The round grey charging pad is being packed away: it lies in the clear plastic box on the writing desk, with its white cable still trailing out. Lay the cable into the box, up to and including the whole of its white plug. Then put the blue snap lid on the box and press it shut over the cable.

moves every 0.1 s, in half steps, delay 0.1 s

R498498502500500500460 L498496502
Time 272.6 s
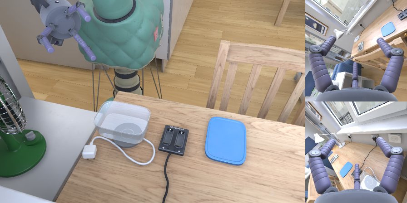C545 R458571362553507416416497447102e445483427 L590570476502507400408538501102e543497566

R502512502497490509460
R508536501496476523460
R514558499494462536460
R516572499494454544460
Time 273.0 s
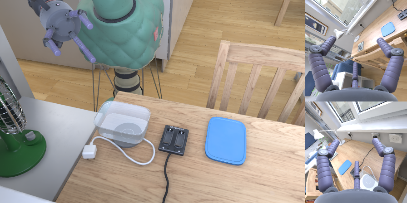C545 R459574362558510419420491441078e443484426 L590570477502507400407538501102e543497566

R516578501492452546472 L498498500
R517578503492452548500
R519578503492452548500
R516578501492450548500
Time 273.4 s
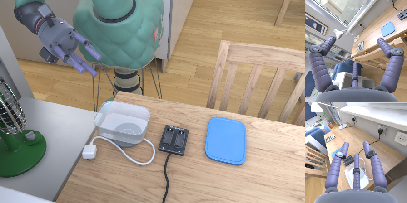C545 R462587361573523436442471424040e439489419 L590570476502507400407538501102e543497566

R516578501492450548500
R514578501493450550500
R514578501493452550500
R514578501493452550500
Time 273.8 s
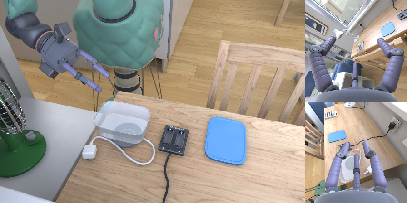C545 R465600361579541455474456414040e437493414 L590570476502507400407538501102e543497566

R513578502492452548500
R513578502492452548500
R512578500492452548500
R512576500492452548500
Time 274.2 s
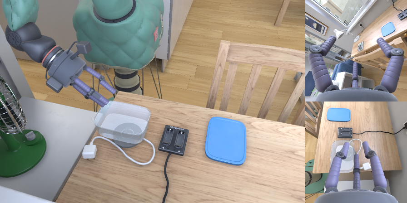C545 R467613361575560474510451414040e438496410 L590570476502507400407538501102e543497566

R512576500492452548500
R510576500492452548500
R508562501495460540500
hold
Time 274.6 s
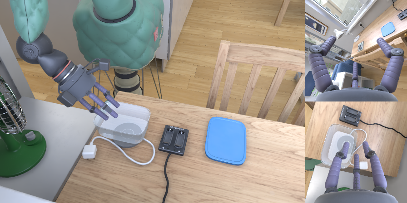C545 R469627361561579491548455424040e441500403 L590570476502507400407538501102e543497566

R500514500498488513500
hold
hold
hold
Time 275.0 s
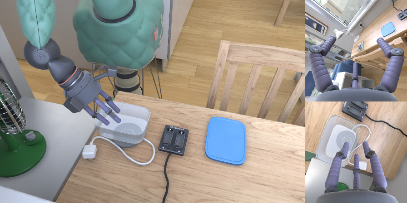C545 R469629361557582494554458427040e442500402 L590570476502507400407538501102e543497566

hold
hold
hold
R499494504
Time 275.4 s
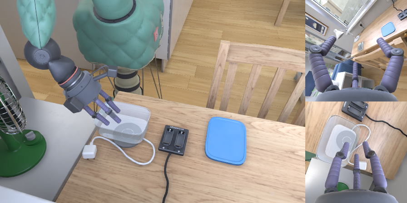C545 R470629361556582494554458427040e442500402 L590570476502507400407538501102e543497566

R499492504
hold
hold
hold
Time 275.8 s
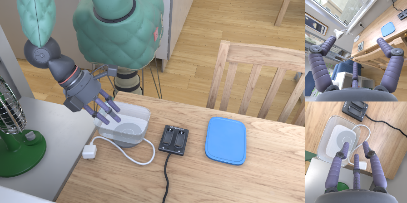C545 R470628361556582494554458427040e442500403 L590570476502507400407538501102e543497566

hold
R504526501
R508552501
R510572500
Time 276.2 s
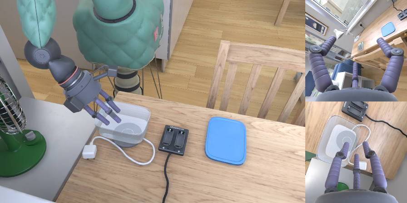C545 R470630361557582494554458427040e442500402 L590570476502507400407538501102e543497566

R508572501
R504566501
R502556502
R500538502
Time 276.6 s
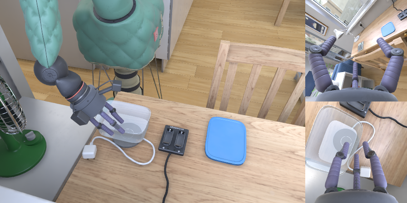C545 R471643361557582494554458427040e441511395 L590570476502507400407538501102e543497566

hold
hold
R498498502498500500460
hold
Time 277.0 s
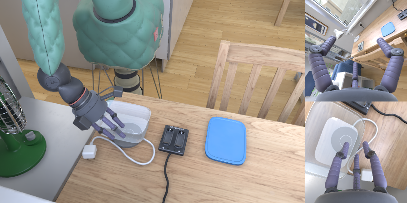C545 R471646361557582494554458427040e441513394 L590570476502507400407538501102e543497566

hold
hold
hold
hold
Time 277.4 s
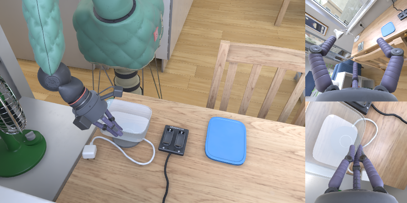C545 R471646361556582494554457427007e441513394 L590570476502507400407538501102e543497566

R498492502
R498476502
R498458502
R498458502
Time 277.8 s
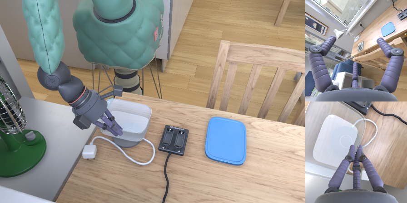C545 R471644361556582493554457427007e441513395 L590570476502507400407538501102e543497566

hold
R501486504502498500500
hold
hold
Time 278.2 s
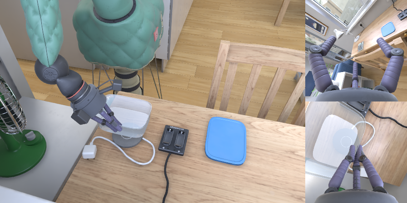C545 R471640361556582494554458428007e442509397 L590570476502507400407538501102e543497566

hold
R515498536
R533498571
R549498601
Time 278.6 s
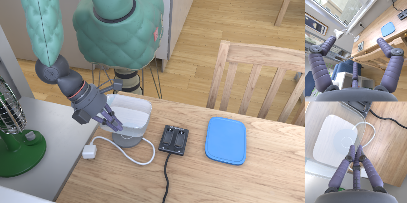C545 R473640364556582494555458428007e443508398 L590570476502507400407538501102e543497566

R552500609
R546512595
R533526573
R520538545
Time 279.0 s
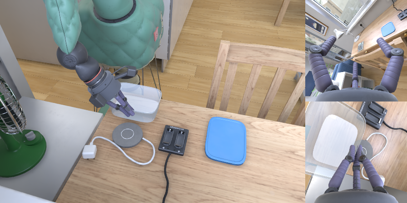C545 R481642379556582494555458428007e446507404 L590570477502507400407538501102e543497566

R508542523500500500523
R502532510
hold
hold
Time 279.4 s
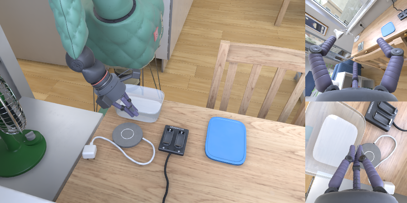C545 R482648382556583494555458428007e446511403 L590570476502507400407538501102e543497566

hold
hold
hold
hold
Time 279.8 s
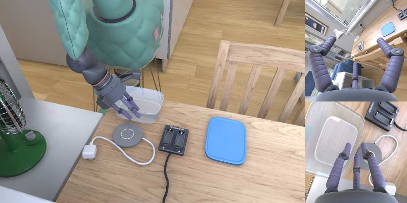C545 R482648382556583494555458428030e446512402 L590570476502507400407538501102e543497566

R502454498
R505418493498498502496
R513414481497482515500
R521440472493464530500
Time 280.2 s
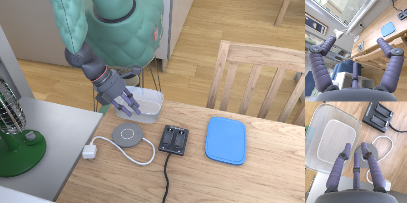C545 R483641381556583494555458428030e446508404 L590570476502507400407538501102e543497566

R530472462491452540500
R530490454489448543500
R530496452489452539500
R525498459490458534500
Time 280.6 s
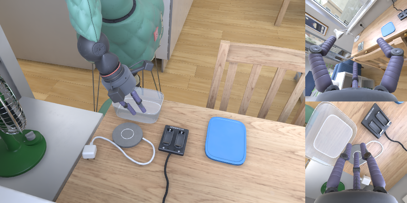C545 R487637376538592502578469446026e452498403 L590570476502507400407538501102e543497566

R522500466491464528500
R521500470490468526500
R519500472492470524500
R519502470490470526500
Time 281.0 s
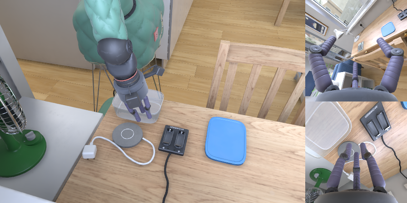C545 R491637370522597504591481464026e458497396 L590570476502507400407538501102e543497566

R517504471491466528500
R517506469489464530500
R515518471491466528500
R514548475493478519500
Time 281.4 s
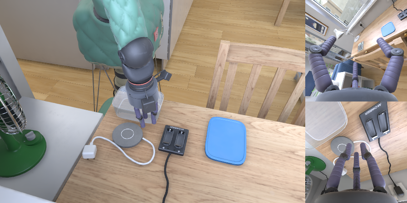C545 R494638365507600502598493483026e464498394 L590570476502507400407538501102e543497566

R509564484496488511500
R504554491
hold
hold
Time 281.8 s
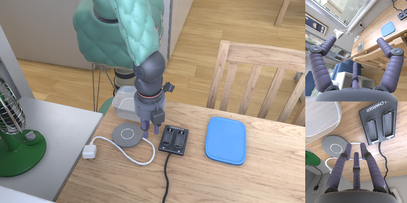C545 R496647362500600501600500490026e469506389 L590570476502507400407538501102e543497566

hold
hold
hold
R502512502500502500500
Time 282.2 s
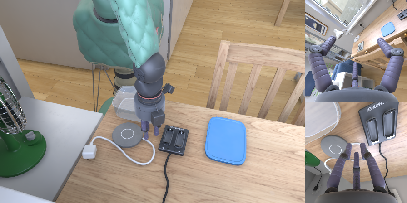C545 R496648362500600500600500490026e470507389 L590570476502507400407538501102e543497566

R504528501500506500500
R507538503
R504538501500506500500
R502534502
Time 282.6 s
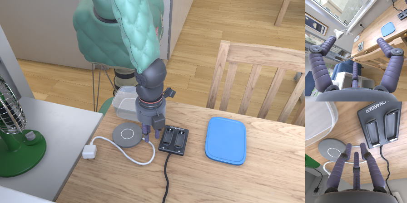C545 R496652362500600500599500488026e471510387 L590570476502507400407538501102e543497566

R498532502
R498520502
R498510502
hold
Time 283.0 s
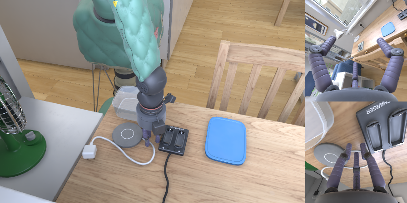C545 R497657362500600501599500487026e472515385 L590570476502507400407538501102e543497566

hold
R498498500
R495496497500500500474
hold
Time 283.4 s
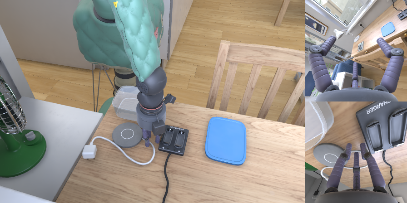C545 R497657362500600500599500487026e472515385 L590570476502507400407538501102e543497566

hold
hold
hold
hold
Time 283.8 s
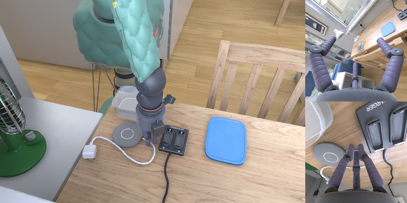C545 R496657362500600501599500487009e472515385 L590570476502507400407538501102e543497566

hold
hold
R498488502
R498458502
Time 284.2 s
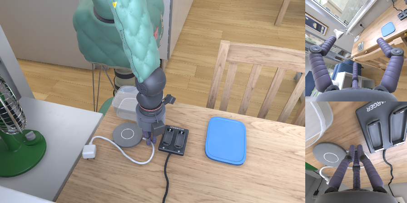C545 R496657362500600501599500486008e472515385 L590570476502507400407538501102e543497566

R498420502
R500390500
R500374502
R500372502
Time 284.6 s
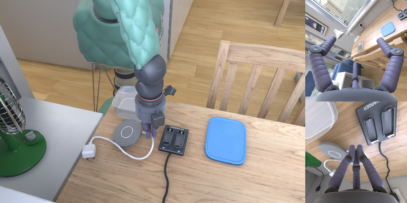C545 R496646362500600500599500486008e470508388 L590570476502507400407538501102e543497566

R499370504
R499374514
R499384531
R501414563500502500500
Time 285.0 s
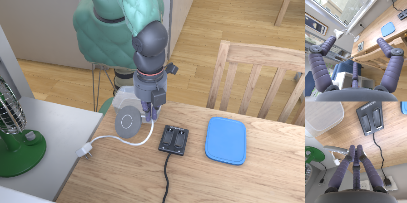C545 R496627362500600500599500486008e465494398 L590570476502507400407538501102e543497566

R501450593
R502480613500504500500
R502496624
R502502626502504500500
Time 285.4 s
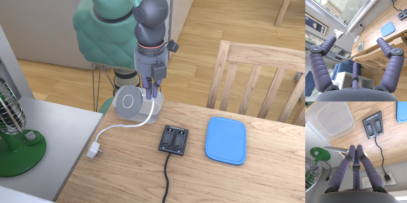C545 R497619378500600499599500485008e461484411 L590570476502507400407538501102e543497566

R502502622
R500502589
R497500553
hold
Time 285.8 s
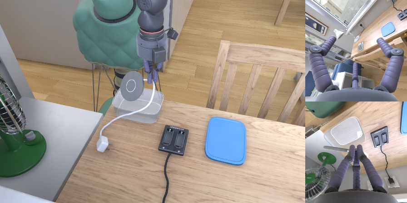C545 R497619393500600500599500484008e460482416 L590570477502507400407538501102e543497566

hold
R498496502
hold
hold
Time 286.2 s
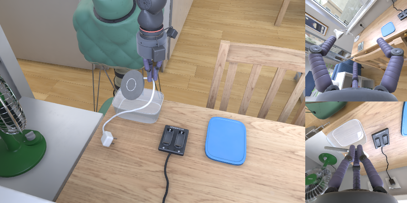C545 R497620394500600500599500484008e460482416 L590570476502507400407538501102e543497566

hold
hold
hold
hold
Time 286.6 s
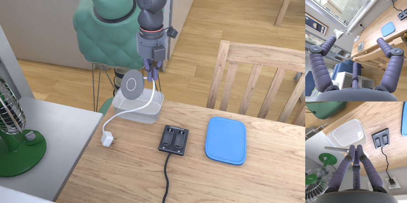C545 R497619394500600500599500484008e460482416 L590570476502507400407538501102e543497566

hold
R501530504
R501564506
R501586508500500502500
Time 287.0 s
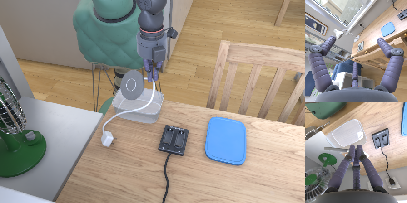C545 R497621394500600500599500484008e460482416 L590570477502507400407538501102e543497566

R503584504
R501576504
R501568504
R499548504
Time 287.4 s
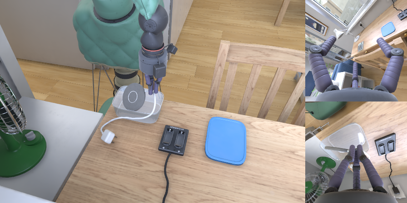C545 R498637395500600501599500484008e468495407 L590570476502507400407538501102e543497566

hold
hold
hold
hold
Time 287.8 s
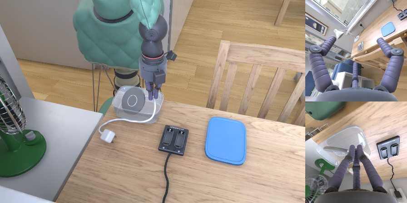C545 R498640395500600500599500484008e468498406 L590570476502507400407538501102e543497566

R498500500
R498514500
R498532500
R498546502
